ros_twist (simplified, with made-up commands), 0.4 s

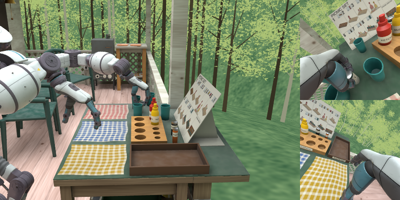R 683 -119 198, 0 0 -100, 100 0 0, 119, tips 21 -14 152, 30 130 154, 6 130 155. L 733 544 69, -1 1 -100, -95 -32 1, 24, tips 22 -35 153, 33 -80 155, 9 -80 155. Base. Camera 1215 -1056 633, -24 92 -31, 97 26 1

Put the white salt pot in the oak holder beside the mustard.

right_twist: {linear: {x: 0.000, y: 0.000, z: 0.000}, angular: {x: 0.00, y: 0.00, z: 0.00}}
right_gripper: {position: 0.119}
right_thumb: {thumb_x: 0.000, thumb_y: 0.000, thumb_z: 0.000}
right_index: {index_x: 0.000, index_y: 0.000, index_z: 0.000}
right_middle: {middle_x: 0.000, middle_y: 0.000, middle_z: 0.000}
left_twist: {linear: {x: 0.000, y: 0.000, z: 0.012}, angular: {x: 0.00, y: 0.00, z: 0.00}}
left_gripper: {position: 0.010}
left_thumb: {thumb_x: 0.000, thumb_y: 0.000, thumb_z: 0.000}
left_index: {index_x: 0.000, index_y: 0.000, index_z: 0.000}
left_middle: {middle_x: 0.000, middle_y: 0.000, middle_z: 0.000}
cmd_vel: {linear: {x: 0.000, y: 0.000}, angular: {z: 0.000}}
